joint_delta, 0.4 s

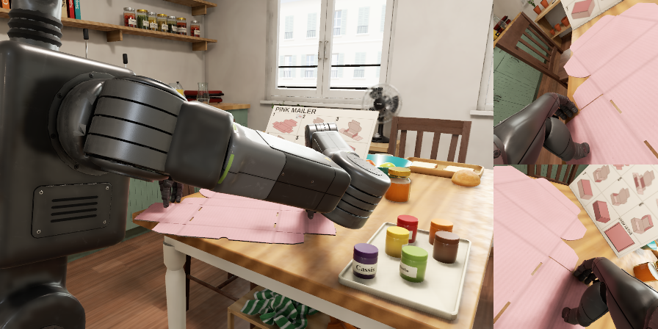R joints 77 28 -62 72 61 -71 11, 645 -150 21, -14 -7 -99, 88 44 -16, 62, tips 15 9 124, 21 88 125, 4 85 125, -12 85 122, -27 87 109. L joints 65 46 -62 120 42 -102 86, 470 203 20, -14 -7 -99, -88 -44 16, 60, tips 15 -10 125, 20 -86 125, 4 -85 125, -12 -85 122, -27 -87 109. Torso joints 180. Base. Camera -187 -553 353, 78 58 -22, 60 -80 1

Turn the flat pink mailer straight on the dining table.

R455584504671452451658497t500500500i500494500m500499500r500499500 L495524500510515552427499t500500500i501502500m500500500r500500500l500500500 B500500500
